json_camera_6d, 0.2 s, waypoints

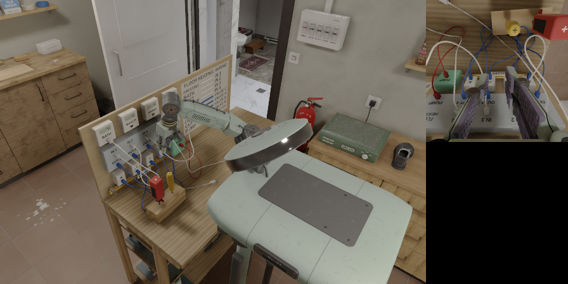R -209 17 1305, -21 66 72, -64 46 -61, 27. Base. Camera 1919, 1 -79 -62
{"arm": {"position": [-0.209, 0.017, 1.305], "rotation": [0.737, 0.591, -0.329, -0.644, 0.465, -0.608], "gripper": 0.027}, "base": [0.000, 0.000, 0.000]}

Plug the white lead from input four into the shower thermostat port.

{"arm": {"position": [-0.161, 0.024, 1.340], "rotation": [0.632, 0.651, -0.421, -0.756, 0.398, -0.520], "gripper": 0.027}, "base": [0.000, 0.000, 0.000]}
